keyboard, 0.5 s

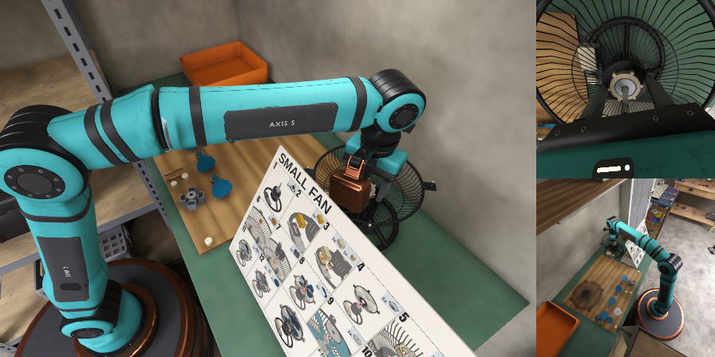R 194 511 423, 0 100 0, 75 0 -66, 67. Base. Camera 637, -3 74 67, 100 5 0

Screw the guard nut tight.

> d1 q58
